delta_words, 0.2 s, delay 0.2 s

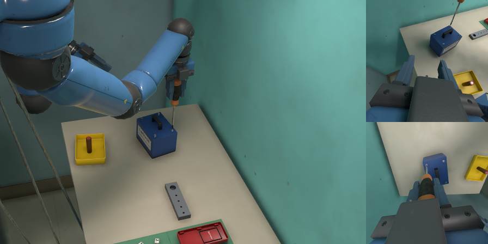R 46 824 1162, 0 100 0, -89 0 -46, 30. L -204 865 1308, 82 56 -10, -19 10 -98, 55. Base. Camera 1076, 5 63 78, 100 -9 0

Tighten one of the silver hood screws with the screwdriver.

R right 1 near 1 ccw 52 close 30 L right 0 B500500500
